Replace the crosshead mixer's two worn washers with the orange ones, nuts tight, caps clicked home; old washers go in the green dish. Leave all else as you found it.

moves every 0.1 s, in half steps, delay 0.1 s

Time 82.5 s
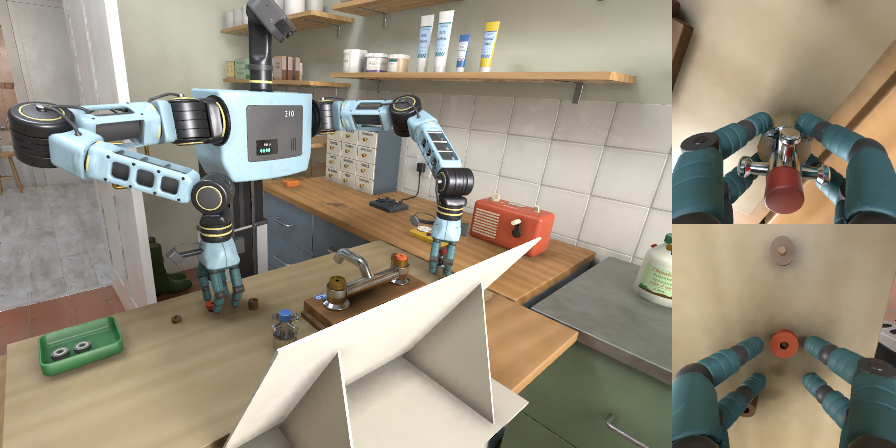C520 R446600414500600500439500580033t518475630i519525631m481525631r481476631e373522417 L572600461500600500535500594021t518519630i519482631m481482630r481518630e552513529

Li503525489m503526487r503474488
Rm500496500r500504500 Li503525489m503526487r503474488
Rt500504500i500496500m500496500r500504500 Li503525489m503526487r503474488
Rm500496500r500504500 Li503525489m503526487r503474488
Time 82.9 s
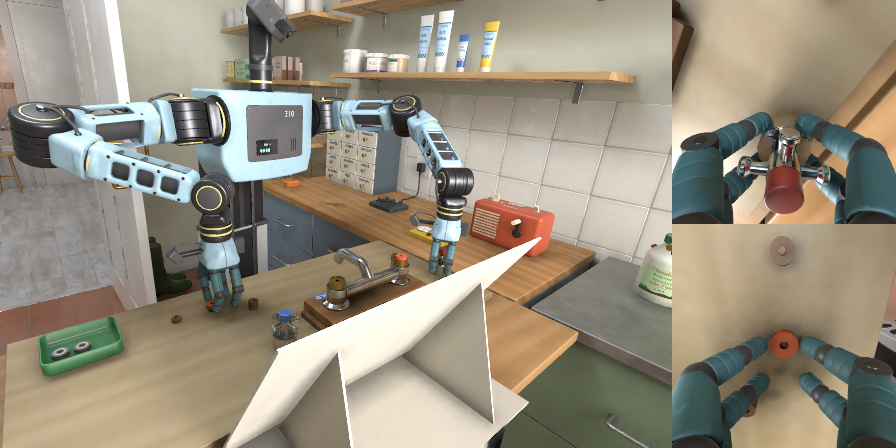C520 R446600414500600500439500580026t518479630i519521630m481521631r481479631e373522417 L572600461500600500535500594021t518518630i519482631m481482630r481518630e552513529

Rt500504500i500496500m500496500r500504500 Li503525489m503526487r503474488
Rt500499500i500499500m500496500r500504500 Li503525489m503526487r503474488
Ri500501500m500496500r500504500 Li503525489m503526487r503474488
Rm500496500r500504500 Li503525489m503526487r503474488
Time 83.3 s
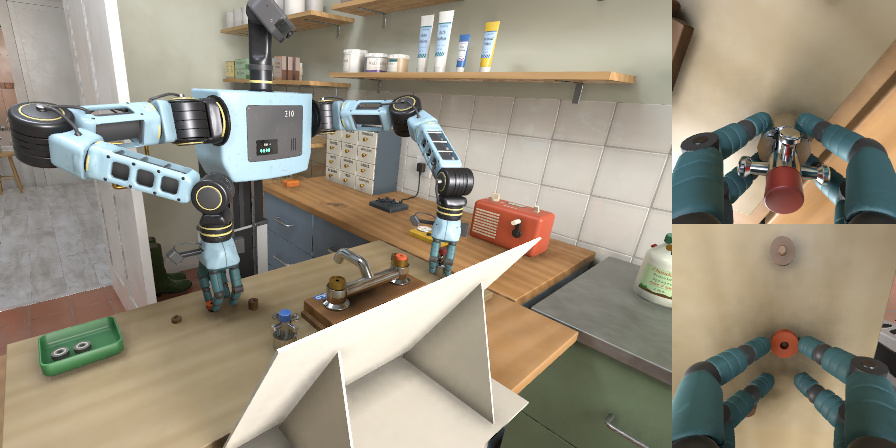C520 R446600414500600500439500580022t518481631i519520631m481516631r481484631e373522417 L572600461500600500535500594021t518518630i519482631m481482630r481518630e552513529

Rm500496500r500504500 Li503525489m503526487r503474488
Rt500499500m500496500r500504500 Lt499484494i503525489m503526487r503474488
Rm500496500r500504500 Li503525489m503526487r503474488
Rm500501500r500504500 Li503525489m503526487r503474488
